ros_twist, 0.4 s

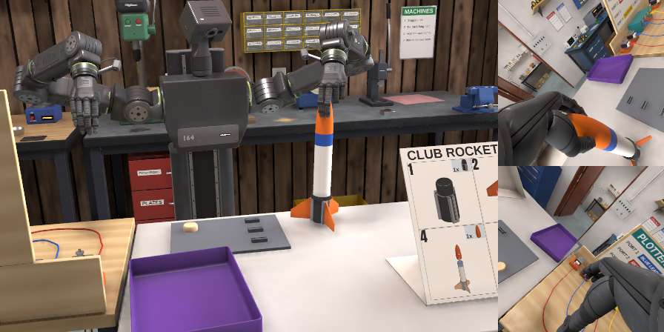R 440 -316 287, 0 0 -100, 100 0 0, 81, tips 13 -10 103, 18 89 104, 3 90 105, -11 90 102, -24 88 86. L 537 234 297, 0 -2 -100, -91 42 -1, 27, tips 13 -18 104, 20 -58 105, 6 -57 106, -8 -36 47, -18 -35 43. Base. Camera 1682 -209 533, -94 20 -29, 22 97 -3

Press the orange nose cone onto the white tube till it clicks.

right_twist: {linear: {x: 0.000, y: 0.000, z: 0.000}, angular: {x: 0.00, y: 0.00, z: 0.00}}
right_gripper: {position: 0.081}
right_thumb: {thumb_x: 0.000, thumb_y: 0.000, thumb_z: 0.000}
right_index: {index_x: 0.000, index_y: 0.000, index_z: 0.000}
right_middle: {middle_x: 0.000, middle_y: 0.000, middle_z: 0.000}
right_ring: {ring_x: 0.000, ring_y: 0.000, ring_z: 0.000}
right_little: {little_x: 0.000, little_y: 0.000, little_z: 0.000}
left_twist: {linear: {x: 0.000, y: 0.000, z: 0.000}, angular: {x: 0.00, y: 0.00, z: 0.00}}
left_gripper: {position: 0.012}
left_thumb: {thumb_x: 0.000, thumb_y: 0.000, thumb_z: 0.000}
left_index: {index_x: 0.000, index_y: 0.000, index_z: 0.000}
left_middle: {middle_x: 0.000, middle_y: 0.000, middle_z: 0.000}
left_ring: {ring_x: 0.000, ring_y: 0.000, ring_z: 0.000}
left_little: {little_x: 0.000, little_y: 0.000, little_z: 0.000}
cmd_vel: {linear: {x: 0.000, y: 0.000}, angular: {z: 0.000}}
